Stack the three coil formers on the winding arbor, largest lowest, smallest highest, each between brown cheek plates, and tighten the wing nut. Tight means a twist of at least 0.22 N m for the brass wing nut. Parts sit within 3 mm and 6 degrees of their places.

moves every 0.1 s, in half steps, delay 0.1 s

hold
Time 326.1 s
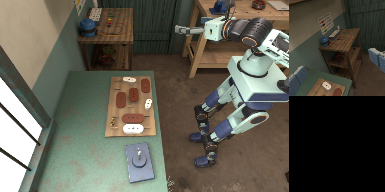C550 R550588429447532578583501556138e664592338

Re494510498
Re487526494
Re480534493
hold
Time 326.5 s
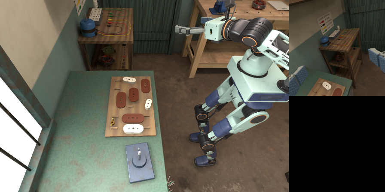C550 R551588429447532578583501556138e663595337

hold
hold
B501500500
B509504500
B522511500
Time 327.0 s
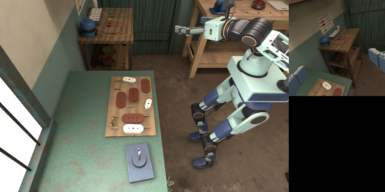C550 R550588429447532578583501556138e661598337

B535518500
B542521500
B542521500
B533516500
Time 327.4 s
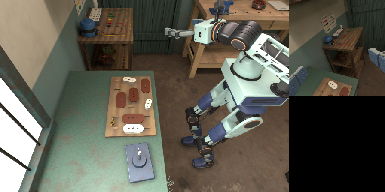C550 R537588422447532578583501556138e648597330

B518509500
hold
hold
hold
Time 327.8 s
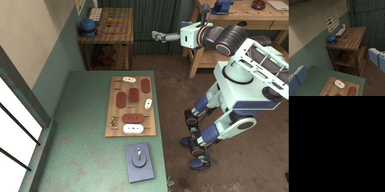C550 R527588417447532578583501556138e638598325

hold
hold
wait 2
R499500504501500498500
R497498516505502497500
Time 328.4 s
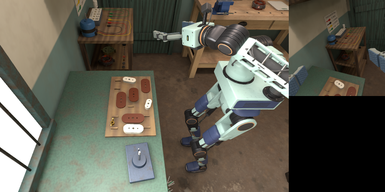C550 R528588418447532578583501556138e639598325

R493496533512506492500e474488497
R490496549517508486500e461480496
R487496562521508481500e450476498
R483494574526510478500e438468500
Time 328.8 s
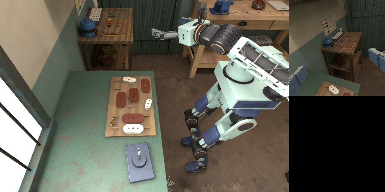C550 R527587424452529583585491553138e634595324

R476496582529508472500e427462504
R471502588529504465500e417462509
R466510594530500457500e411456517
R458522595528496453500e406450526
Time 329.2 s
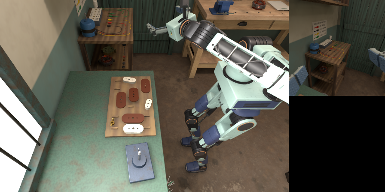C550 R522587442462521590582463543138e617587325

R448536594524490450500e400446536
R443554591518484447500e399444546
R441576584510476444500e403440557
R443596575500470443500e407438568
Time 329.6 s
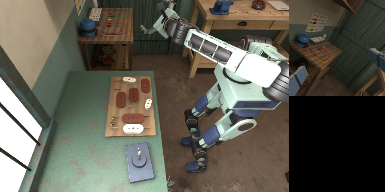C550 R511594463464518592559428537138e595576333

R449610559492466447500
R454622543487462450500e426436586
R461626522480460455500e436442590
R470626501472458459500e446440593
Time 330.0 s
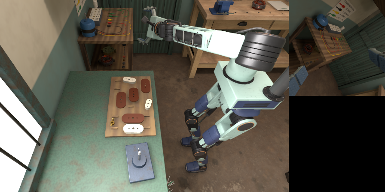C550 R500617477454537581515414548138e576563349

R480616483468458466500
R490602468467458470500
R495584456466458475500e480444596
R500566450466462482500e488452586
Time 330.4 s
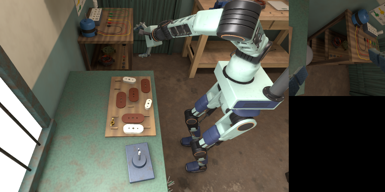C550 R494643475446564555476426563138e566553369

R503552446467466486500e493458580
R507536448473470488500e499464570
R509522455476474491500e503470559
R508514462481478495500e503478547
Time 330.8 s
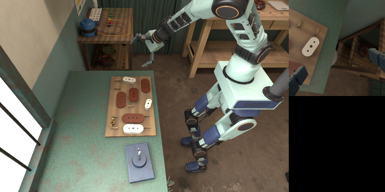C550 R495654464444579525451444567138e564544385

R506508471485484496500e502484535
R505504481490490497500e501490524
R503502490
R501502498497498500500
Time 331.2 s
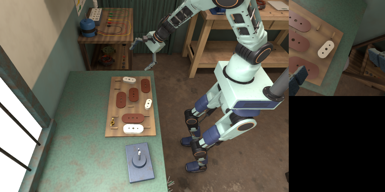C550 R496656458444583509441453566138e565541392

hold
R500500500
hold
hold
hold
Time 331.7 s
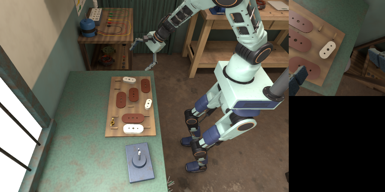C550 R496656457444583507440454566138e564541393

R498502499
R491506495498494499500
R483514489495486496500
R477522484494478495500
R474530478491472492500e466524534
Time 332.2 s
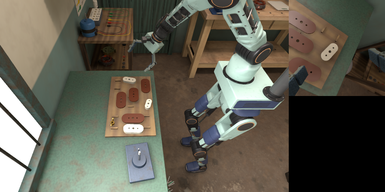C550 R494658455445584501435456562138e562542394

R478538474488466490500e460530548
R483544473483462489500e457536558
R493548471477458486500e457544568
R505548473473458485500e458550579
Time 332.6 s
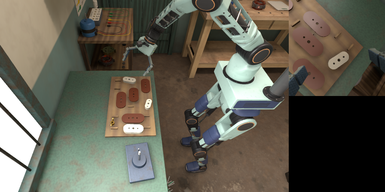C550 R489667450455587479417468545138e554549403

R518544478472458484500e464550587
R531538484469460484500e470554595
R539530494467462486500e479554597
R546522501467466486500e486556598
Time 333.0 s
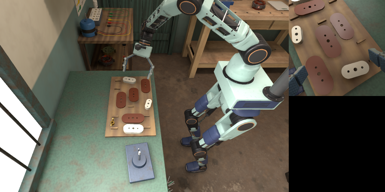C550 R494677446477584450403486521138e546560422

R547512513469470487500e496552593
R547506518472474490500e502548585
R542500522477480494500e508540575
R536498522481484495500e510534560
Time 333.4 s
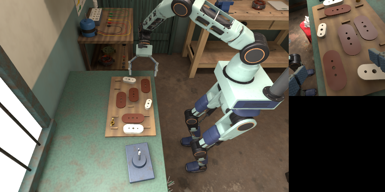C550 R504679449498572431400498501138e545571442

R529496519485488496500e509528546
R518498513490494497500e509518530
R509500508e504510514
hold
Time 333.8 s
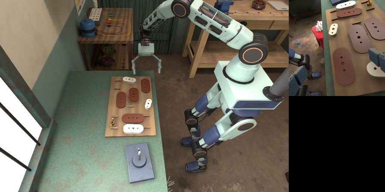C550 R510679452505565424400500494138e547577452

hold
R498506493500500500484
R495514488499500502460
R491520480499502502460
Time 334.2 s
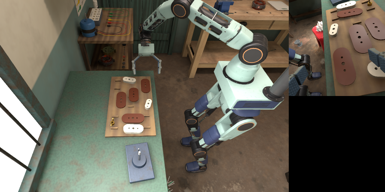C550 R510680452505565424400500494134e547578452

R489524478500502500460
R491528480500502500462
R493532486500502500474
R496532492
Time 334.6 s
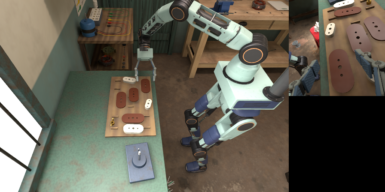C550 R507686447504564423400500495081e545581451

R498532496
R498530499
R500522500
R501512498
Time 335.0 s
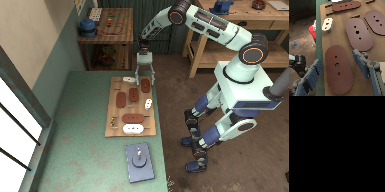C550 R507692447504564423400500495077e544586452

hold
R500500500
R499500502500500500468
hold
hold
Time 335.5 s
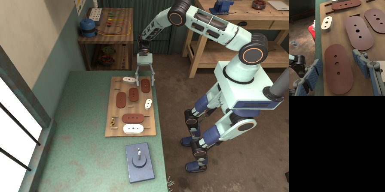C550 R507693447504564423400500495077e544587452

hold
hold
hold
hold
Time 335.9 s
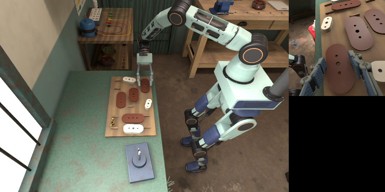C550 R507693447504564423400500495057e544587452

hold
R501492498
R501480498
R499458494
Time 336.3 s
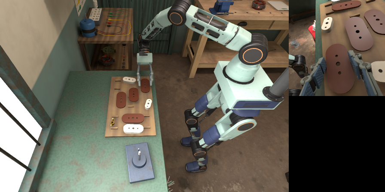C550 R507692447503564423400500495056e544586452

R500440484500498500500
R499430460
R502430434498496499500
R503450412
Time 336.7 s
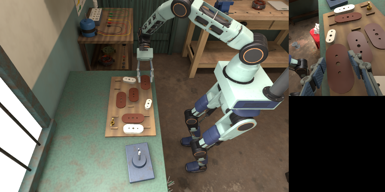C550 R507679440504565424400499495056e545575447

R502470400498496499500
R504482392498496499500
R504486394500496500500
R504486394500496500500
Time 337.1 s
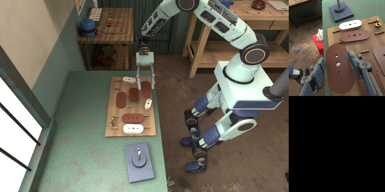C550 R507672418506564423400500492056e547563435

R503484393498496499500e504472439
R503486393498496499500
R503488393500496500500
R504486394500496500500
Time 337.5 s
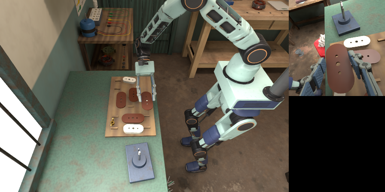C550 R508669394509564423401500489056e548557422

R504486392500496500500
R504486392500496500500
R504486392498496499500
R503486393
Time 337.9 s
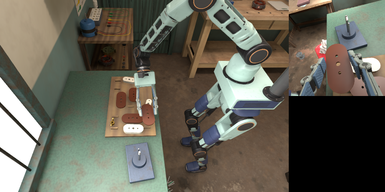C550 R508666370511564424401500486056e551552412

R502488400500498500500
R503490414500496500500
R502490432
R501494452
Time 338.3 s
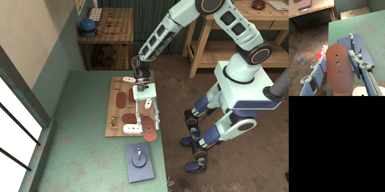C550 R509664349514563424401501483056e553551402

R500496472
R499498489
R500498497
hold
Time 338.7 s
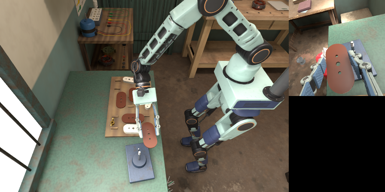C550 R509663343513563424401501484056e553551399

R500500500
R498500499
R495500493
R492500485
R486500470
R478502458
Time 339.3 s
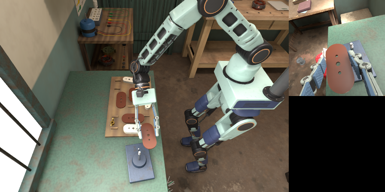C550 R507663342513563424401501483056e553551399

R469502446501500498500
R467502439
R471506447500500500500
R478508461500500500500
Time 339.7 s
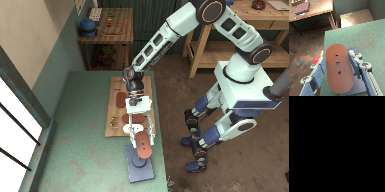C550 R501663330515563424402502483056e551556393

R487512481
R497514495
R500512500
R500508500
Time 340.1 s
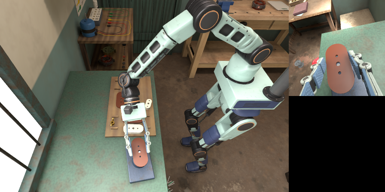C550 R498666325515563424402502482056e549560390

R500506500
R500506500
hold
hold
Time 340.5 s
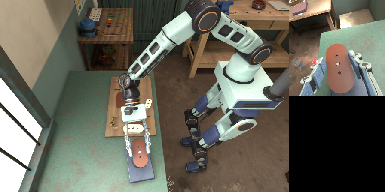C550 R498667325515563424402502483056e548561390

hold
R500504500
R500508500e499506492
R500512500
R500514500
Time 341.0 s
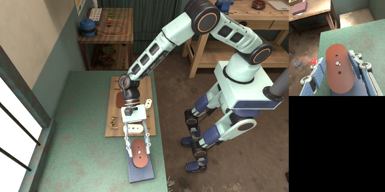C550 R498668325515563424402502483056e548562390

R500518500499500502500
R500524500
R502536501
R502546501
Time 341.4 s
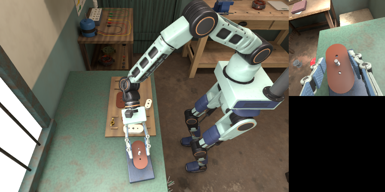C550 R498672325515563424402502482056e547565389

R500550500
R500548500
R500536500
R502526501
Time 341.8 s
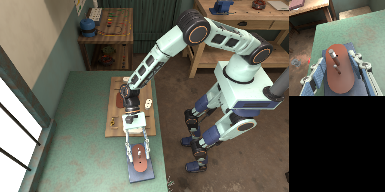C550 R498683325515563424402502482056e543572389

R500514500
R500508500
R500506500
hold
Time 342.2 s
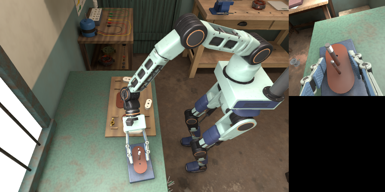C550 R498687325514563424402501482056e542575389

hold
R500506500501500498518
hold
hold
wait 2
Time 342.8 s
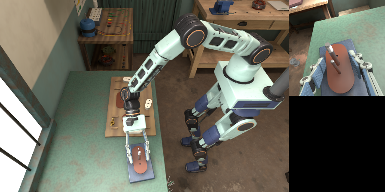C550 R498687325514563424402501482062e542575389

hold
hold
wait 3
R500492503
R499480507
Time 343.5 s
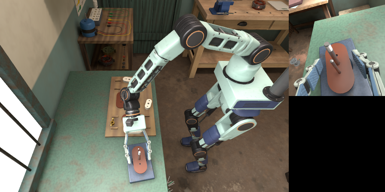C550 R498687325515563424402502482074e542575389

R497464516
R495450522
R493430533
R491424545502502501512
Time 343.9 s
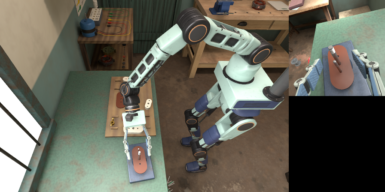C550 R498680328514563424402501482074e544570391

R489446566504506501500
R484474585507510501524
R483508595510512500500
R486530595510514500515
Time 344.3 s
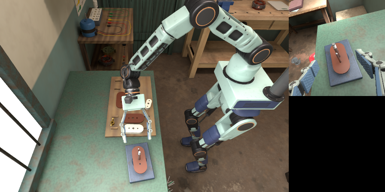C550 R496668342510566425401501488098e548559397

R487540591510514500500
R487540588509514502514
R490534575509510502500
R493526559509508502504
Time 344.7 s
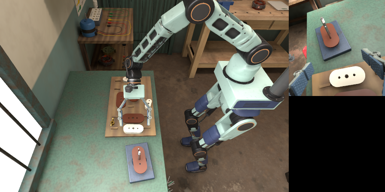C550 R493676363501571430400500499118e547559404

R494518539506506499500
R495510525504504498500
R497504510503502500500
hold
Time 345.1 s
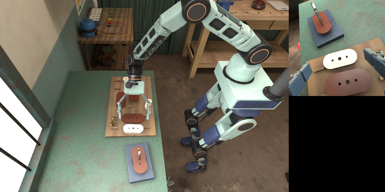C550 R491680373498574433400500503122e546560407

hold
R499506494499500502500
R499512486497500503500
R499520476495500506500
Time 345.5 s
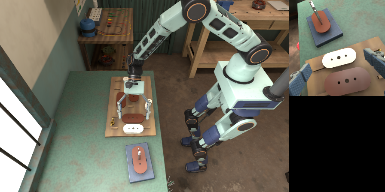C550 R491680373497574433400500504122e546560407

R498528467492500506500
R497538472492502506500
R498540480493502505500
R500532490
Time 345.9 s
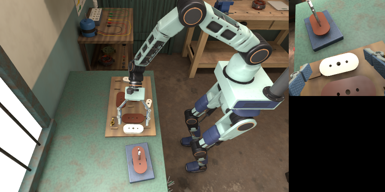C550 R491687367494570429400495504122e543565408

R501520496
hold
R500502500
hold
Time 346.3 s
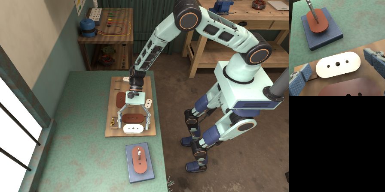C550 R491692365493569428400494504122e541569408

R500500500500500500468
hold
hold
hold
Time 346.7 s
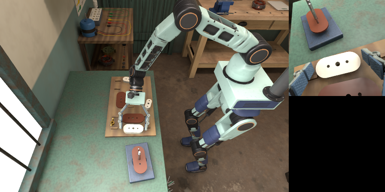C550 R491692365493569428400494504108e541569408

hold
hold
hold
hold
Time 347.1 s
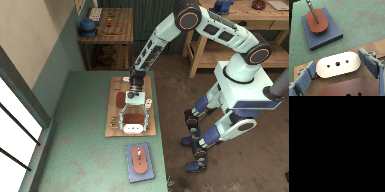C550 R491691365493569428400494504102e541569408

R500492500
R500480500
R501458498500502500500
R502440494500504500500e527450486
R507430485502514501500
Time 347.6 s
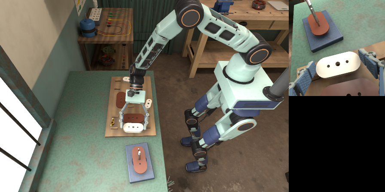C550 R491687365492569428400494505102e543565408

R513430475503524500500
R518448468501532498500
R521472465501536498500
R522486464501536498500
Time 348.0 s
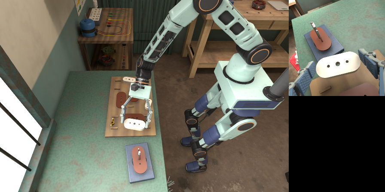C550 R493673360480570431403494522102e553550404

R521488465501536498500
R522488467501536498500
R522490467501536498500
R521490468503536500500e549478429
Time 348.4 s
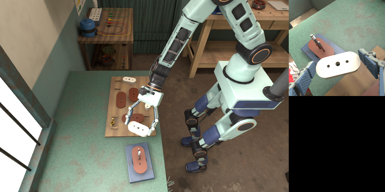C550 R498670352462570439413495548102e561542399

R521490468503536500500e561482408
R520488467503538500500e570486403
R517488470503540500500e578490403
R518488468502540501500e585496404
